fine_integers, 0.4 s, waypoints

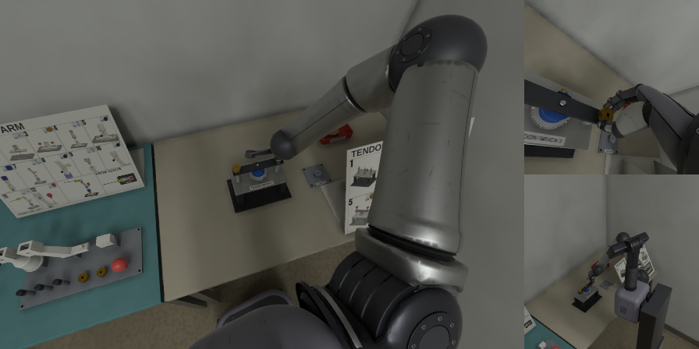R 486 -252 171, 0 1 -100, 86 -52 0, 17, tips 11 24 104, 20 54 105, 5 54 104, -8 36 47. Base. Head -24 57. Camera 113 -30 743, 49 -22 -84, -41 -91 0
48649,-25158,17127,-27346,-15402,-97,1737,1118,2373,10405,1975,5380,10509,507,5359,10422,-817,3604,4657,0,0,0,-4189,10018

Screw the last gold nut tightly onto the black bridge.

48693,-25273,16969,-31299,-2407,19,237,1499,4304,9792,1820,4365,10201,478,4615,10077,-814,3560,4691,-1,-11,-1,-4186,9993
